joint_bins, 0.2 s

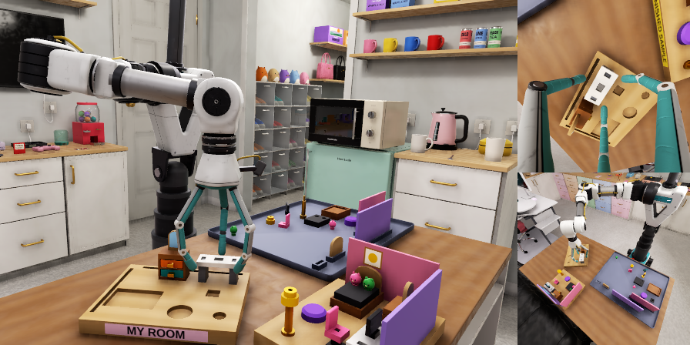R joints 103 57 -104 96 93 -81 92, 626 -372 70, 0 0 -100, 60 -80 0, 79, tips 0 -47 199, 39 24 199, -39 23 199. Torso joints 268. Base. Camera 1124 -841 374, -64 74 -20, 75 66 3

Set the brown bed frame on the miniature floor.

129 128 129 128 129 127 128 117 128 128 128 128 128 128 128 128 128 128 128 128 128
